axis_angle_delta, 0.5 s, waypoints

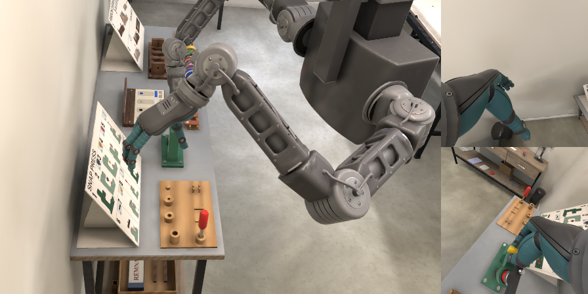R 299 -453 227, -18 -20 -96, 28 93 -24, 6, tips 16 31 124, 16 59 125, 6 45 64, -10 43 57. L 633 159 642, 0 0 -100, -100 0 0, 96, tips 15 12 123, 21 -106 124, 4 -106 125, -13 -107 122. Base. Camera 911 862 1319, -39 -65 -65, -90 42 12

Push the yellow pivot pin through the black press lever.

right position: 0.1 -0.1 0.0; rotation: -0.51 -0.85 -0.11 0.2; gripper: 1.6; thumb: -0.1 -0.8 0.0; index: -0.1 1.1 0.0; middle: 0.0 0.0 0.2; ring: 0.0 -0.1 0.2
left position: 0.0 0.0 0.0
base: 0.0 0.0 0.0
